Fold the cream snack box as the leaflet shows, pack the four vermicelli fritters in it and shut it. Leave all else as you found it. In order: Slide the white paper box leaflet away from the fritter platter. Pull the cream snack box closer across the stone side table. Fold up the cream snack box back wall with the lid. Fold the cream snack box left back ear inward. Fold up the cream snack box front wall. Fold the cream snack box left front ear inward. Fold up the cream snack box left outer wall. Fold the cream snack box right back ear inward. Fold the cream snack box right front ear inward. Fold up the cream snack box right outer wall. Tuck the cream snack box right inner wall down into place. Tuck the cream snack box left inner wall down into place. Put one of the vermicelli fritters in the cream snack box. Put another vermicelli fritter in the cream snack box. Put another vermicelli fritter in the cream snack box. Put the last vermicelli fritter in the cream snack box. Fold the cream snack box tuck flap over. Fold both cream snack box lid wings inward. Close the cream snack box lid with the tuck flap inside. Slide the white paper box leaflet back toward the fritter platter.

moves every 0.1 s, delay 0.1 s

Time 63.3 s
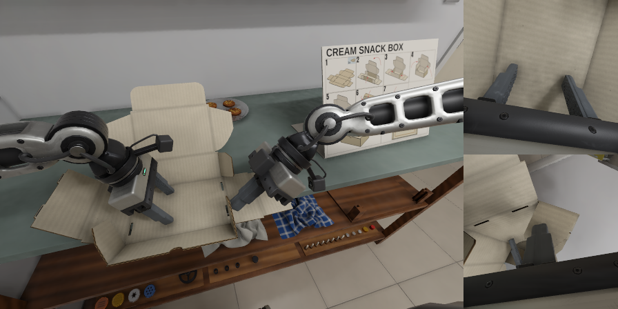C541 R505574302433570476521486403000e609514298 L467585309534594508521500402065e388527266

hold
hold
R500501502
R500500502
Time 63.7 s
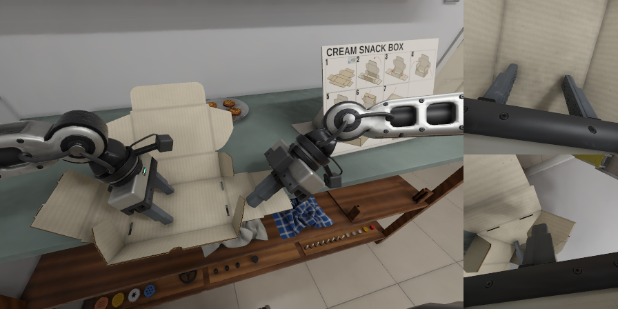C541 R511574303433570476521486403000e614517293 L467585309534594508521500402065e388527266

R507501503
R533503508505500498500
R558506513509500497500
R561509513509499498500
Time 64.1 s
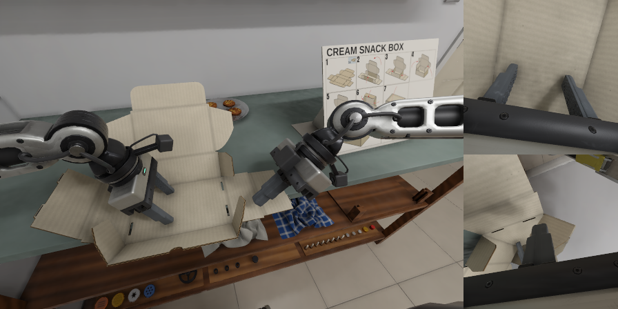C541 R518574305434571478521489403000e618519288 L467585308534594508521500402065e388527266

R550514511507499499500
R534521508504499501500
R521527505501500503500
R511529503500500503500
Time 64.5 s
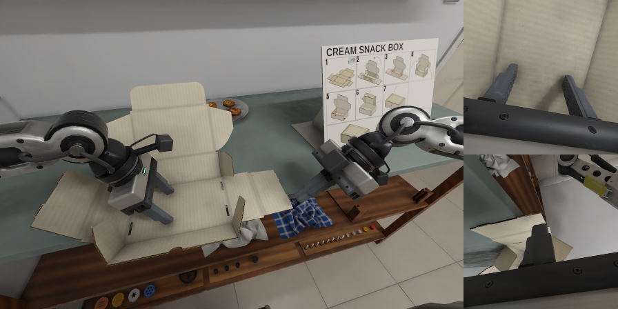C541 R539580309434573485521499402000e627529269 L467585309534594508521500402065e388527266

R501527501499500503500
R487518498
R476506496500500499500
R476495496501500497500
